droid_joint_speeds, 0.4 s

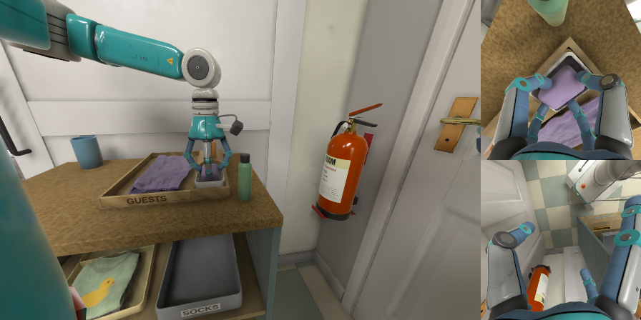R joints 110 40 -92 96 -67 78 164, 433 -71 170, 0 -1 -100, 0 100 -1, 98, tips 0 -56 123, 96 0 108, 0 56 123, -96 0 108. L joints 61 88 -68 124 -91 77 -78, 363 375 55, 0 1 -100, -61 -79 0, 62, tips 0 39 123, 26 0 121, 0 -37 123, -24 0 120. Torso joints 436. Base. Head 43 20. Camera 144 64 209, 69 64 -34, 68 -73 0

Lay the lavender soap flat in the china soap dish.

[0.00, 0.00, 0.00, 0.00, 0.00, 0.00, 0.00, 0.22, 0.000, 0.000, 0.000, 0.000, 0.000, 0.000, 0.000, 0.000, 0.000, 0.000, 0.000, 0.000, 0.00, 0.00, 0.00, 0.00, 0.00, 0.00, 0.00, 0.46, 0.000, 0.053, 0.011, 0.037, 0.000, 0.011, -0.005, -0.066, 0.019, -0.031, 0.000, 0.010, 0.000, 0.000, 0.000, 0.000, 0.00, 0.00]
